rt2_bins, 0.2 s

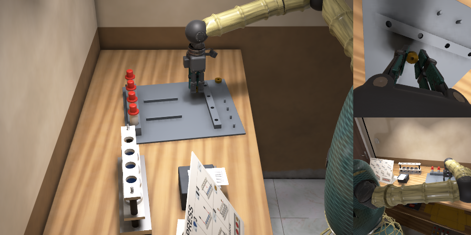R 733 -390 73, 0 1 -100, -51 86 1, 25. Base. Camera 200 1129 1088, 30 -75 -59, -93 -37 -2

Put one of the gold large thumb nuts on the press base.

0 125 152 150 127 128 156 253 128 128 128
